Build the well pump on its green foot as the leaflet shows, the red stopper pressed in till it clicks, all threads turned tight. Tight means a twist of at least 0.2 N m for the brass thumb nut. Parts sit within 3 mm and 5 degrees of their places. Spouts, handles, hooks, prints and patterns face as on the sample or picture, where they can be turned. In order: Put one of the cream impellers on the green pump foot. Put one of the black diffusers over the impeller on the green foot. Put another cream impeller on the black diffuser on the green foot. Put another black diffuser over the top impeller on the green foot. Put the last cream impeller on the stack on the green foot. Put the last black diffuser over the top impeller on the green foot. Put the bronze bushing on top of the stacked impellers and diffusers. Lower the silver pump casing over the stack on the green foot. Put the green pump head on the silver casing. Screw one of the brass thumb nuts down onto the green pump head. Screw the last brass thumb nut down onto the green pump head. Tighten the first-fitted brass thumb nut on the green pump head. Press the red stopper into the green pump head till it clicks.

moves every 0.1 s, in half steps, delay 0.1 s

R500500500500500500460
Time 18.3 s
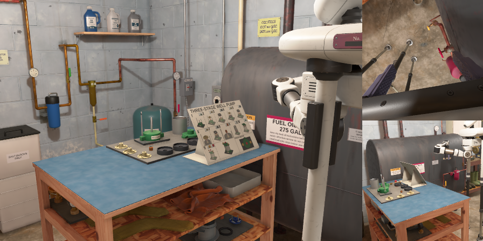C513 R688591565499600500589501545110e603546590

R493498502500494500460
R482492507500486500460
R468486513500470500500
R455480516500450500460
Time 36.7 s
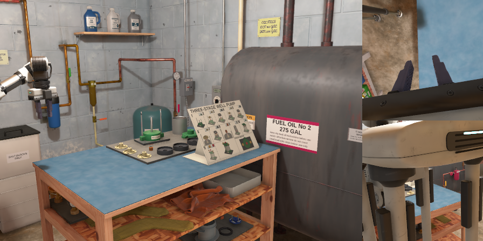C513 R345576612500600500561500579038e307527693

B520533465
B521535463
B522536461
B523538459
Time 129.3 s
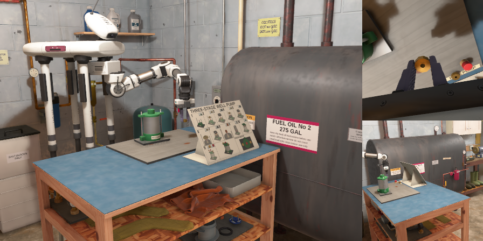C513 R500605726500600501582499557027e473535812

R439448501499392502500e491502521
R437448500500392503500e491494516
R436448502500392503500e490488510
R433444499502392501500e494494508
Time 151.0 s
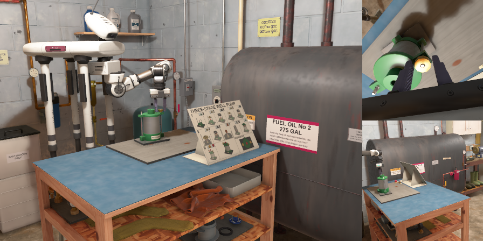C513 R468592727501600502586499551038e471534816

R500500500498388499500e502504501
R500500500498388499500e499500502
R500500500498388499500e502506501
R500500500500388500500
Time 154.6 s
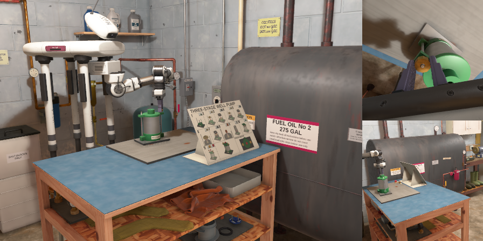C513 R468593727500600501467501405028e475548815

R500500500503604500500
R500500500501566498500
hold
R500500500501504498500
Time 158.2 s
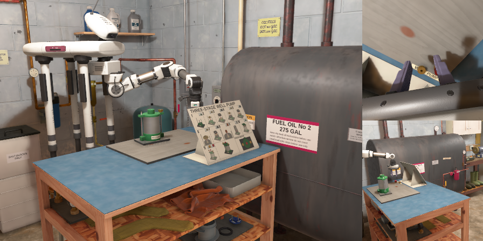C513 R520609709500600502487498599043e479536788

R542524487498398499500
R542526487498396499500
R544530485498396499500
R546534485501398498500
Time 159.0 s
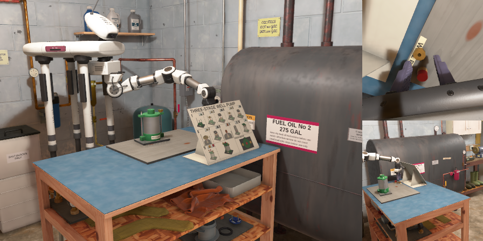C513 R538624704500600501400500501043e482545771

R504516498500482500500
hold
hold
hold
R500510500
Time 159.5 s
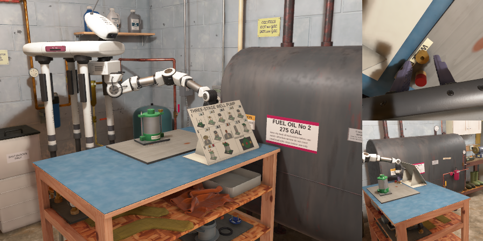C513 R538625703500600501400500496043e482546770

R500522500
R500530500498502499500
R502528501
R500524503
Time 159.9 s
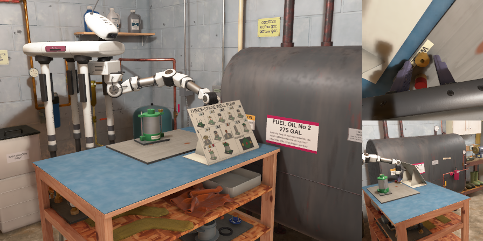C513 R538631704501600500400501497043e483549771

R499518502
R498510499
hold
hold
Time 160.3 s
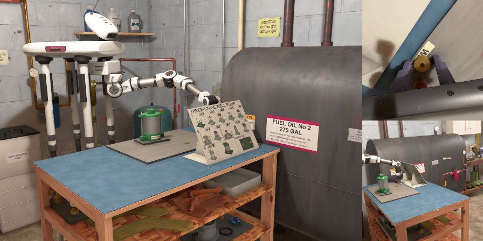C513 R538633704501600500400501497043e483550771

hold
R500500500500500500480
hold
hold
hold
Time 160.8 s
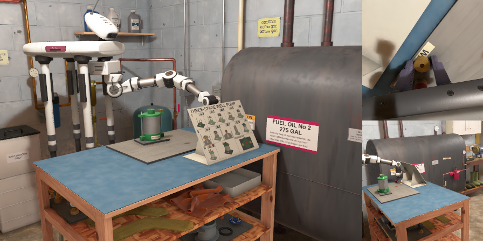C513 R538633704501600500400501497028e483550771

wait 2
R500492500500500500495
R497480500
R486462502500502500500
R469448501500508500500
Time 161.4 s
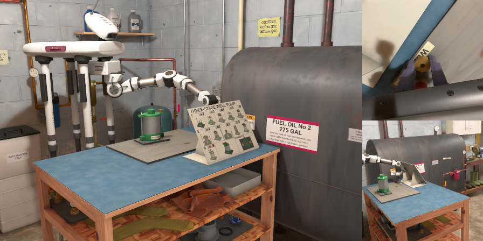C513 R537629704501600500400501497028e482547772

R450436503500514500500
R432430504499520502500
R419430504500524503500
R414434505502528501500e483454545
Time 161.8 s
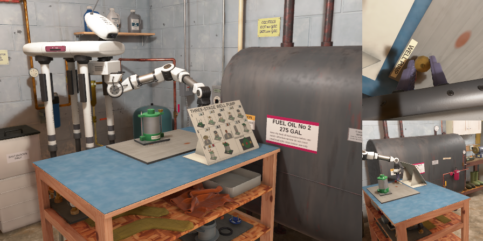C513 R526617704501600500400501509028e479534780

R412438504502530501500e490482553
R412436504499530502500e498506556
R414436505499532502500e497506548
R414436505499532502500e495504539
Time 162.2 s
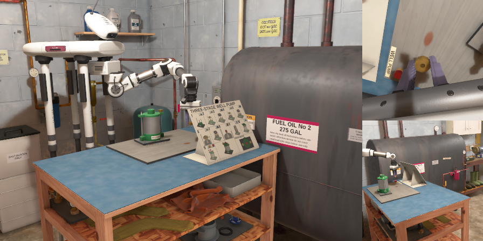C513 R507603705501600500405501530028e478532791

R412436504500532500500e495502529
R411438505502534501500e499508522
R408442506502534501500e501510516
R406448504500532503500e496496512
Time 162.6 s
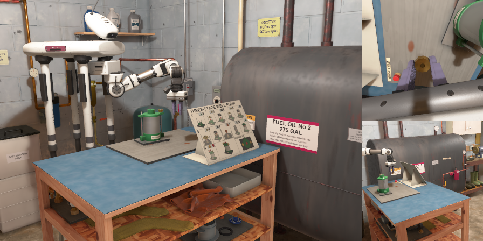C513 R488590707501600500415501552028e477533797

R402456503499532502500e492486507
R396468504499532502500e493486502
R392480506502530501500e497488498
R392492506502526501500
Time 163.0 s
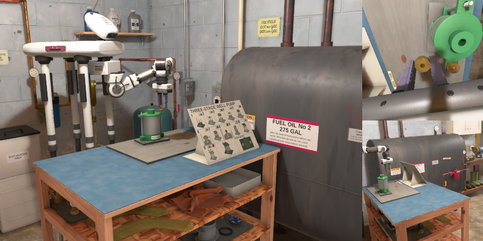C513 R464582708501600500431501572028e475529798

R398502505500524503500
R408510503499520502500
R429514501499514502500
R456518502500508503500
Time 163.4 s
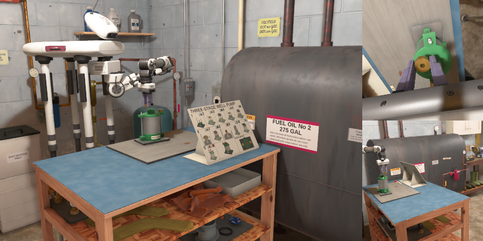C513 R445583709501600500442501582028e475527794

R479516501500504503500
hold
hold
hold
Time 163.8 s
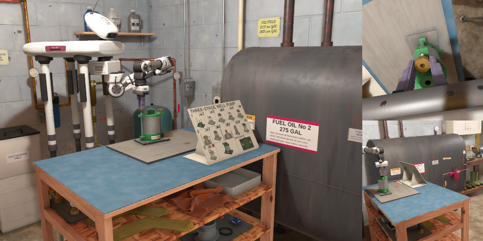C513 R442585709499600500444500583028e476528794

R498504499501500498500
R498510499
R498512499
R500512500
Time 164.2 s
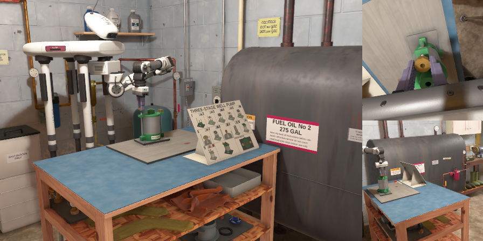C513 R442587709500600501444500583028e476528793

R500514500e504510498
R500514500e504512498
R500512500
R500512500
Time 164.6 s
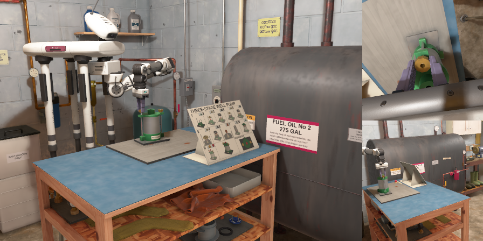C513 R442590709500600501444500583028e476530793

R500510500
R500508500
R500506500
hold
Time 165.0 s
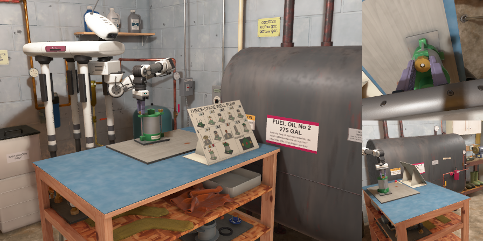C513 R442592709500600501444500583028e477530792

hold
R500502500500544500500
R500502500500588500500
R500502500500606500500e520552490
R500502500498606499500
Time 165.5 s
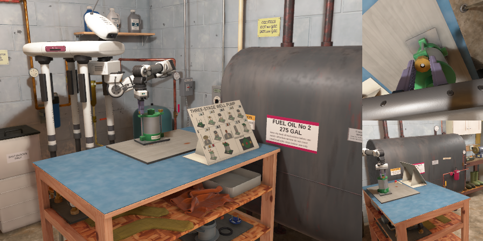C513 R442592709500600501481499598028e479537791

R500502500498606499500
R500502500500606500500
R500502500500608500500e512548487
R500502500498608499500e510542490
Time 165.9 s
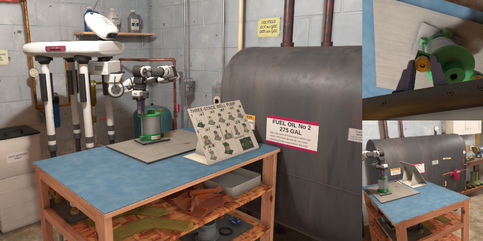C513 R442592709500600501555499583028e482546789

R500502500498606499500e503512500
R500502500500606500500
R500502500500606500500e498492503
R500502500500606500500
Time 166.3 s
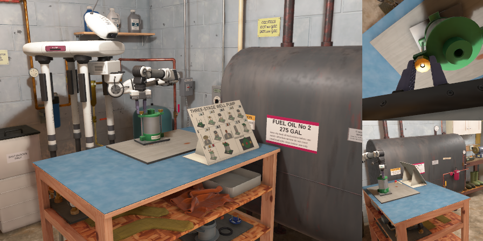C513 R442592709500600501598500519028e482548788

R500502500498606499500e498494503
R500502500498606499500e499496504
R500502500500606500500e500500500
R500502500500606500500e499496502
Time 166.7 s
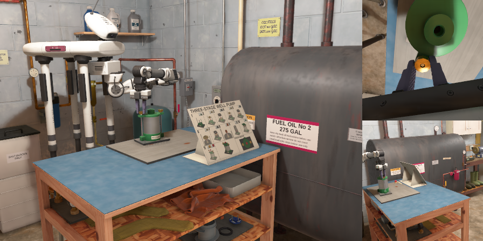C513 R442592709500600501578501437028e482548788

R500502500498606499500
R500502500498606499500e500504497
R500504500498606499500e499498502
R500504500498606499500e500502503
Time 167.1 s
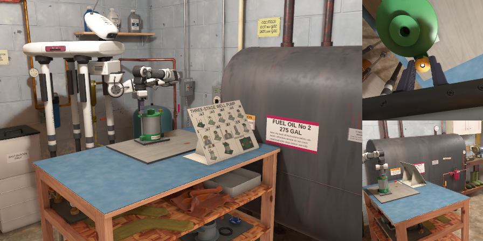C513 R442592709500600501520501402028e482547788

R500504500498606499500e499498502
R500504500498606499500
R500504500498606499500e498494503
R500504500500606500500
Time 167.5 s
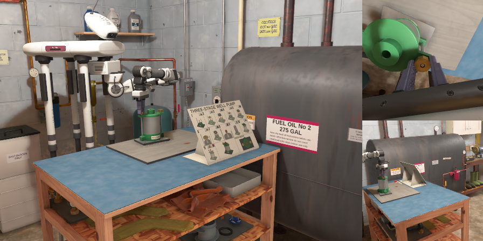C513 R442592709500600501445501416028e482548788

R500504500498606499500e501510498
R500504500498608499500e499498502
R500504500500606500500
R500504500500598500500
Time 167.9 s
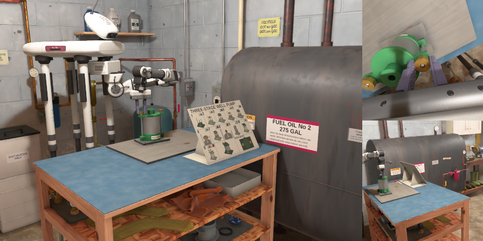C513 R442592709500600501401500489028e483549788

R501504498498564499500
hold
hold
hold
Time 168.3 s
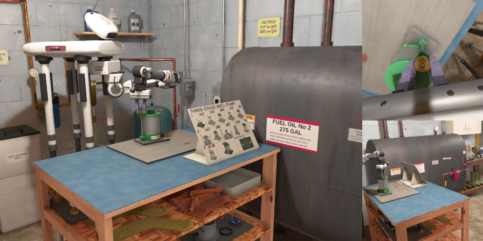C513 R442592709500600501401500517028e483552787

R500502500500498500510
R500500500500496500500
R500500500500492500500
R500500500500480500500
R501500498500444500500
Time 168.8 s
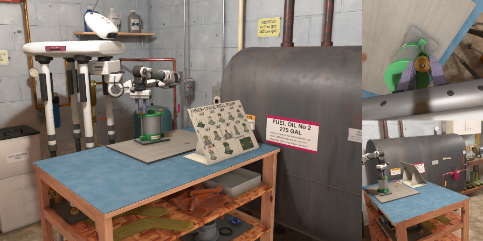C513 R442592709500600501401500513038e483551787

R501500498500408500500
R500498500500392500500e488450513
R499498502500388500500
R500500500500388500500
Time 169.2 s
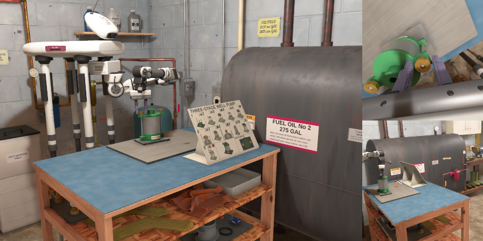C513 R442592709500600501414501449038e481542790

R498500499500388500500
R500500500499388502500
R500500500499388502500e492482507
R500500500500388500500e496488502
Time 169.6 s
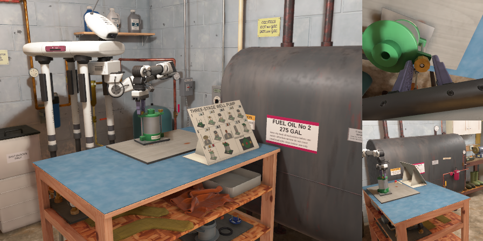C513 R442592709500600501479501402038e478534792

R500500500500388500500e501502498
R500500500500388500500e503504502
R500500500499388502500e503508500
R500500500500388500500e500498500
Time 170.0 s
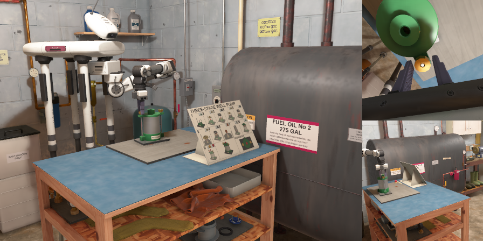C513 R442592709500600501558500418038e478534792

R500500500500388500500e500502500
R500500500500388500500e497496500
R500500500499388502500e500502500
R500500500500388500500e499494502
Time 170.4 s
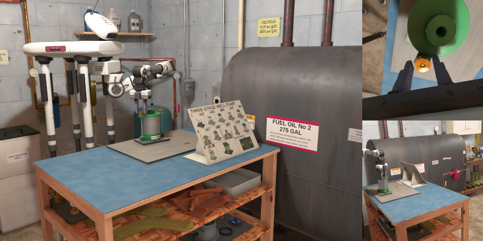C513 R442592709500600501600500498038e478534792

R500500500500388500500e501502498
R500500500500388500500e499496502
R500500500500388500500e500500500
R500500500500388500500e504510498
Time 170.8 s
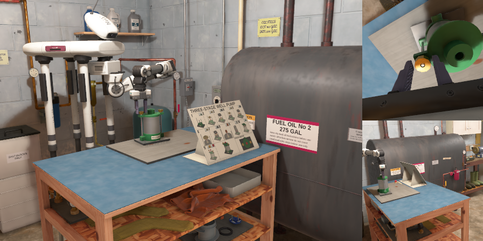C513 R442592709500600501577499564038e478533792

R500500500500388500500e501504498
R500500500500388500500e500500500
R500500500500396500500e500500500
R500500500500434500500
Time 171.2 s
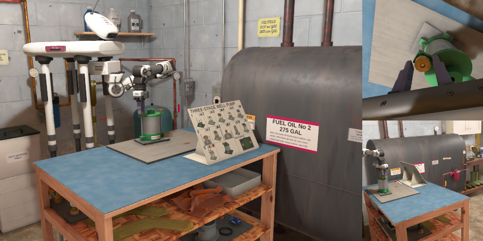C513 R442592709501600501496499600038e478534792

hold
R500500500500496500500
hold
hold
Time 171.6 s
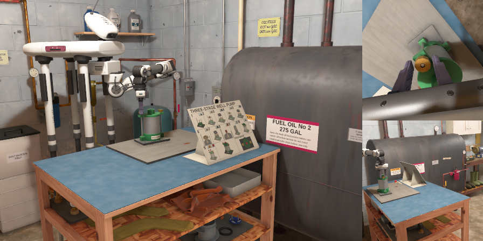C513 R442592709500600501485499599038e478533792

R500500500500502500485
R500500500500504500500
R500500500500508500500
R500500500500520500500
R500500500500556500500
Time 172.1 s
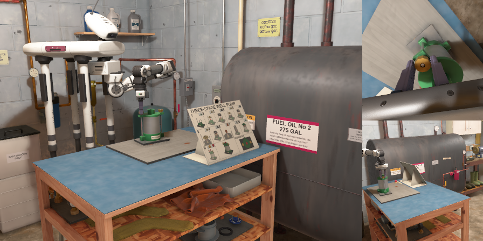C513 R442592709501600501493499600028e478534792

R500500500500592500500
R500500500500608500500e517552488
R500500500500612500494
R500500500500612500500
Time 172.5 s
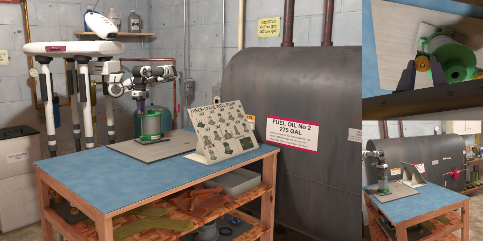C513 R442592709500600501570499572028e482544789

R500500500500612500500e505522494
R500500500500612500500e501506498
R500500500500612500500e502510497
R500500500500612500500e500500500
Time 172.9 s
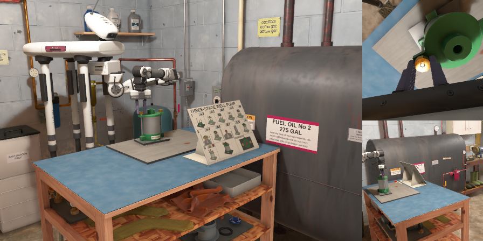C513 R442592709500600501600500497028e482548788

R500500500500614500500
R500500500498614499500e499498502
R500500500498612499500e499498502
R500500500500612500500e499494502
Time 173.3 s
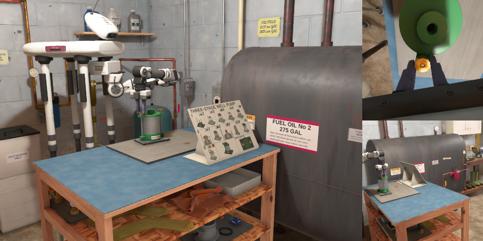C513 R442592709500600501573500431028e482548788

R500500500498612499500e499498502
R500500500498612499500e501508498
R500500500500612500500e500500500
R501500498500614500500e500498500
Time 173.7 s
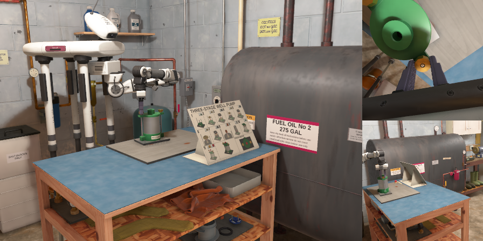C513 R442592709500600501488501401028e482548788

R501500498498614499500e498490503
R501500498498612499500
R500500500498612499500e499498502
R501500498498612499500e499498502
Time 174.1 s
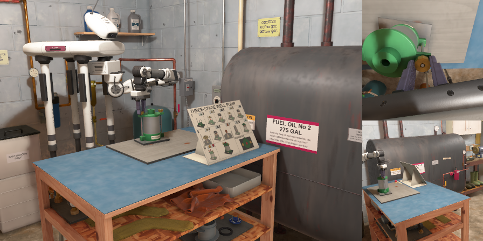C513 R442592709500600501425501434028e482548788

R501500498498612499500e501508498
R501500498500612500500e501504498
R501500498500606500500
R501500498498568499500
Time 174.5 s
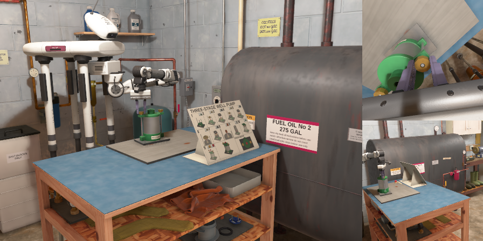C513 R442592709500600501400500508028e483549788

hold
hold
hold
R501500498500498500510
hold
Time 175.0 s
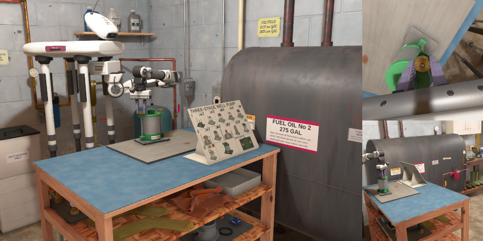C513 R442592709500600501402500519028e483551788

R501500498498492499500
R500500500498478499500
R499500502500444500500e494472508
R499500502502412501500
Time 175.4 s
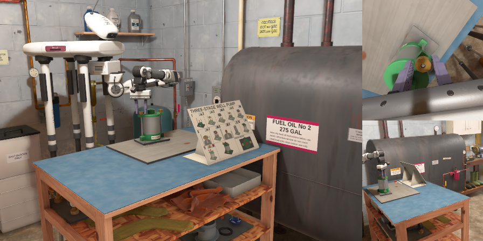C513 R442592709500600500400500499038e482548788

R500500500500396500500
R500500500500392500500
R500500500500392500500
R500500500499392502500
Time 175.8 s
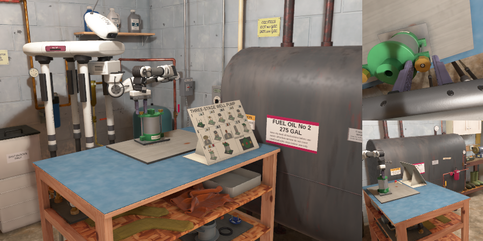C513 R442592709501600501437501422038e480539790

R500500500499392502500
R500500500500392500500e493482502
R498500499500392500500e499494502
R500500500499392502500e502506501
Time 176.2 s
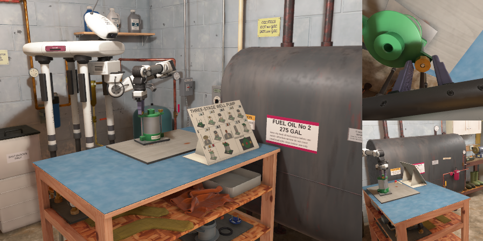C513 R442592709501600500512500401038e478534791

R500500500499392502500e499498502
R500500500500392500500e501502498
R500500500500392500500e500498500
R500500500499392502500e502506501
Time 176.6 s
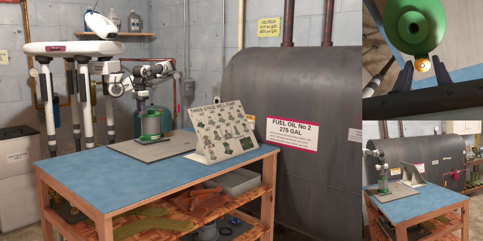C513 R442592709501600500579500439038e478534792

R500500500499392502500e499498502
R500500500500392500500e501502498
R500500500502392501500e498496499
R500500500500392500500e501504498
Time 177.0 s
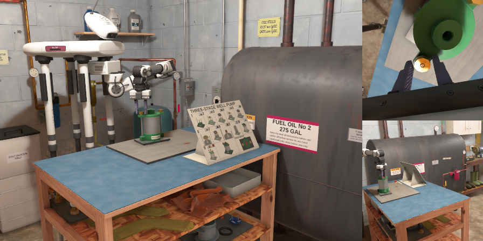C513 R442592709500600501600500504038e478534792

R500500500500392500500e499496502
R500500500500392500500e501502498
R500500500500392500500e500498503
R500500500500392500500e502504501
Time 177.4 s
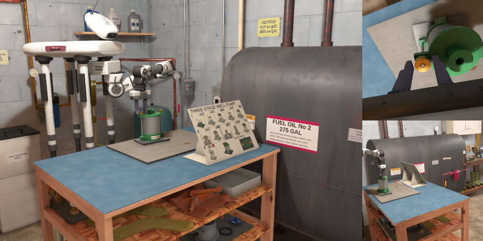C513 R442592709500600501567499574038e478534792

R500500500500392500500e499496502
R500500500500392500500e502502501
R500500500500392500500e500498500
R500500500500392500500e502502501
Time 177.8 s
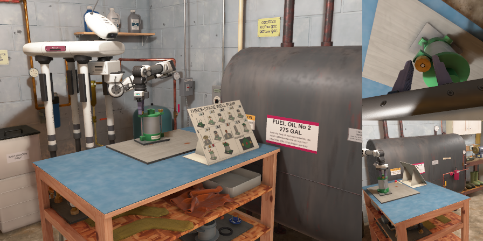C513 R442592709500600501494499600038e478534792

R500500500500392500500e496488505
R500500500500400500500
R500500500500436500500
hold
